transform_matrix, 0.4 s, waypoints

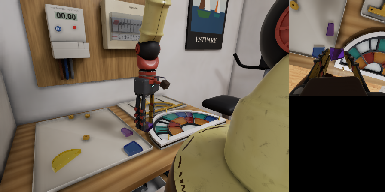R 416 -193 84, 1 1 -100, -4 -100 -1, 52. Base. Camera 92 251 361, 57 -76 -30, -80 -60 0
matrix: 0.999 -0.037 0.014 0.416 -0.037 -0.999 0.010 -0.193 0.013 -0.010 -1.000 0.084; gripper: 0.052
base: 0.000 0.000 0.000

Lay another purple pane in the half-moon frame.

matrix: 0.861 -0.509 0.000 0.358 -0.509 -0.861 -0.001 -0.246 0.000 0.001 -1.000 0.065; gripper: 0.047
